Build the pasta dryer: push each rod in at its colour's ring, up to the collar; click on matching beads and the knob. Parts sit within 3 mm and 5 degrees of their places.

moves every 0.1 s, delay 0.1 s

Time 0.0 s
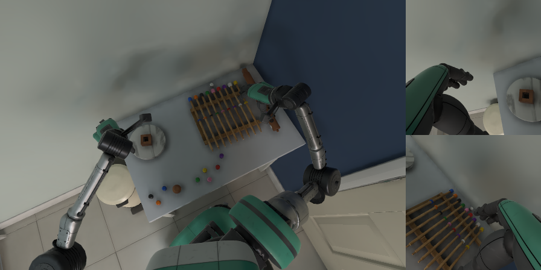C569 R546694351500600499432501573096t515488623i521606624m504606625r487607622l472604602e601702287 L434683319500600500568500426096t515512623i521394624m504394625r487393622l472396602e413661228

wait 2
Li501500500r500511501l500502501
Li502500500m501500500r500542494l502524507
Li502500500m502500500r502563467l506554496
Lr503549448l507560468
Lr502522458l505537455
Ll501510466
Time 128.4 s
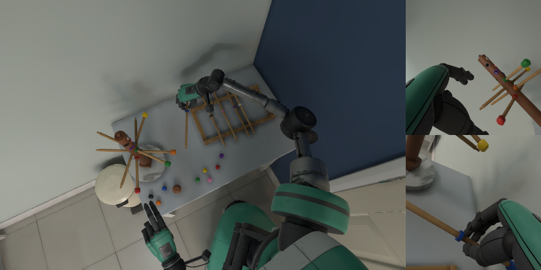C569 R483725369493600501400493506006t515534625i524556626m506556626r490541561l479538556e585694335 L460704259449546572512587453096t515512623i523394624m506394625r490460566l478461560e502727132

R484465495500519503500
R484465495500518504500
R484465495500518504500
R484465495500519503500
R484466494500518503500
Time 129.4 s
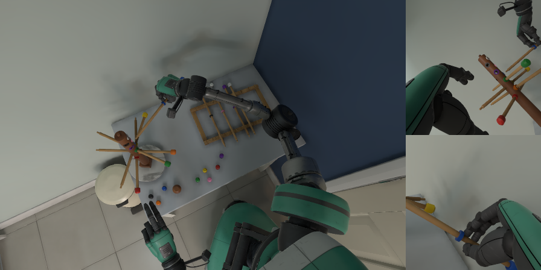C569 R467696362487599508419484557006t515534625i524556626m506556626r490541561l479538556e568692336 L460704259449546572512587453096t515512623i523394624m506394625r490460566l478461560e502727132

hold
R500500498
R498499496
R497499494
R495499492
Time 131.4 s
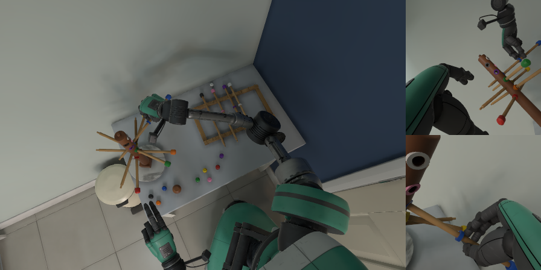C569 R454696342487599508419484557006t515534625i524556626m506556626r490541561l479538556e554696332 L460704259449546572512587453096t515512623i523394624m506394625r490460566l478461560e502727132

R483500474
R483500474
R484500474
R486500478
R489500483
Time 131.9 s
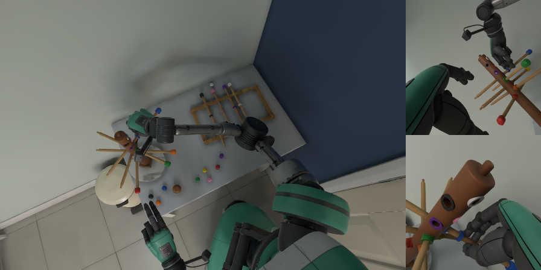C569 R445697329487599509419484557006t515534625i524556626m506556626r490541561l479538556e543697327 L460704259449546572512587453096t515512623i523394624m506394625r490460566l478461560e502727132

R494500491
hold
hold
hold
Rt500502500i500499500m500499500
Rt500499500i500499500m500499500
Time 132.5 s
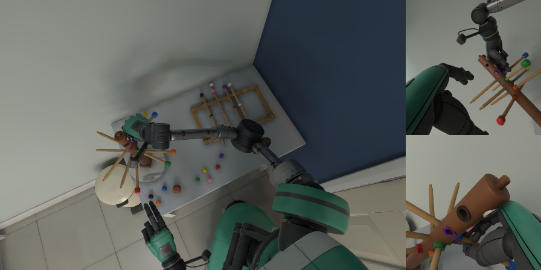C569 R442697326487599509419484557006t515534625i524556626m506556626r490541561l479538556e540697325 L460704259449546572512587453096t515512623i523394624m506394625r490460566l478461560e502727132

Ri500501500m500501500
Rt500499500i500502500m500502500
Rt500498500i500503500m500503500
Rt500497500i500503500m500503500
Ri500505500m500504500r500500502l500500501
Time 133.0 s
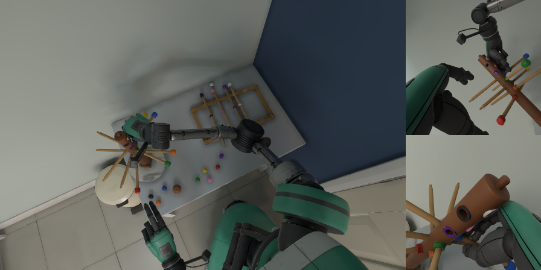C569 R442697326487599509419484557011t515532625i524558626m506558626r490541561l479538556e540697325 L460704259449546572512587453096t515512623i523394624m506394625r490460566l478461560e502727132

Rt500500499m500503499r500499503l500500503
hold
Rr500500502
Rr500500502l500501501
hold
hold
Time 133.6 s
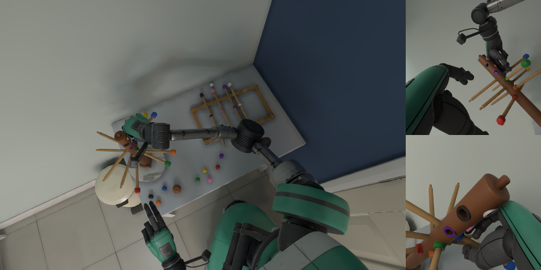C569 R442697326487599509419484557016t515531624i524563626m506562625r490540565l479539559e540697325 L460704259449546572512587453096t515512623i523394624m506394625r490460566l478461560e502727132

R502494500i500499499
R503487500e499492503
R504484501
R504485501
R503491501
hold
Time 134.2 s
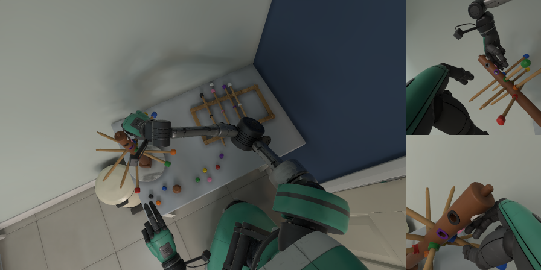C569 R444691326487599509419484557015t515531624i524561625m506562625r490540566l479539559e539694326 L460704259449546572512587453096t515512623i523394624m506394625r490460566l478461560e502727132

hold
hold
R500499500e496505495
Re490515486
Re485523478
R500500500501500500500e483524474
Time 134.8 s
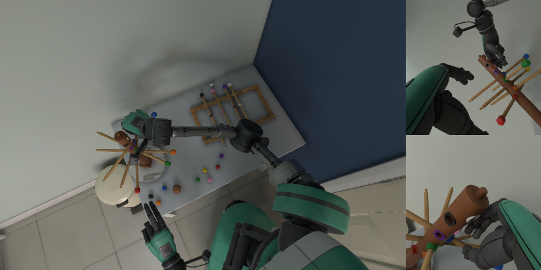C569 R444690326486599508419484557015t515531624i524562625m506562625r490540566l479539559e538697323 L460704259449546572512587453096t515512623i523394624m506394625r490460566l478461560e502727132

Re483522472
Re482520470
Re482517468
Re482514467
R500500500e486509473
